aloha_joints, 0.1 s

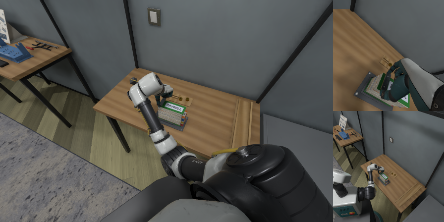R joints 26 -1 98 -35 -100 44, 502 -329 137, -3 -4 -100, 53 -85 2, 36, tips 15 12 124, 15 80 126, 6 45 64, -10 42 58, -22 41 52. Torso joints 360. Base. Head -34 49. Camera 76 -58 660, 52 -37 -77, -56 -83 1
[0.459, -0.010, 1.714, -0.606, -1.747, 0.772, 0.37, 0.015, 0.012, 0.124, 0.015, 0.080, 0.126, 0.006, 0.045, 0.064, -0.010, 0.042, 0.058, -0.022, 0.041, 0.052, 0.360, 0.000, 0.000, 0.000, -0.598, 0.849]

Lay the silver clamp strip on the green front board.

[0.450, -0.011, 1.709, -0.607, -1.734, 0.768, 0.22, 0.016, 0.020, 0.124, 0.016, 0.073, 0.125, 0.006, 0.045, 0.064, -0.010, 0.042, 0.058, -0.021, 0.040, 0.053, 0.360, 0.000, 0.000, 0.000, -0.597, 0.849]
